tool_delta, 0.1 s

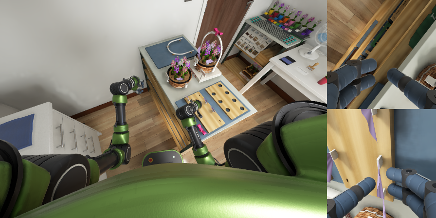R 225 710 376, 23 88 41, -81 41 -42, 14, tips 0 -16 145, 12 15 146, -12 15 146. L -163 652 500, 20 91 36, 43 -41 80, 13, tips 0 16 145, 12 -14 146, -12 -15 146. Base. Camera 804, 0 89 45, 100 0 0

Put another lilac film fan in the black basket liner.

R500500500500500500493t500504500i500496500m500496500 L500500500500500500501t500501500i500500500m500500500 B500500500
